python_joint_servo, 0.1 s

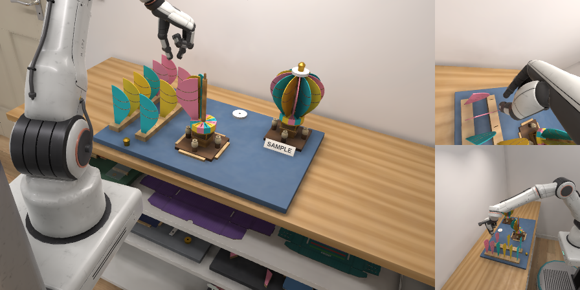R joints -12 33 79 -53 64 61, 768 53 1066, -3 4 -100, 67 -74 -5, 3, tips 22 49 177, 22 84 178, 9 62 105, -14 57 94, -31 56 85. Torso joints 589. Base. Camera -405 -441 1613, 78 21 -59, 30 -95 5
arm.servo_j([-0.203, 0.580, 1.379, -0.931, 1.111, 1.057])
arm.gripper.move(0.003)
arm.move_thumb(0.022, 0.049, 0.177)
arm.move_index(0.022, 0.084, 0.178)
arm.move_middle(0.009, 0.062, 0.105)
arm.move_ring(-0.014, 0.057, 0.094)
arm.move_little(-0.031, 0.056, 0.085)
torso.move(0.589)
base.move(0.000, 0.000, 0.000)

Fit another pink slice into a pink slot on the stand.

arm.servo_j([-0.185, 0.547, 1.459, -0.859, 0.840, 0.951])
arm.gripper.move(0.002)
arm.move_index(0.022, 0.085, 0.178)
arm.move_middle(0.009, 0.062, 0.104)
arm.move_little(-0.030, 0.056, 0.085)
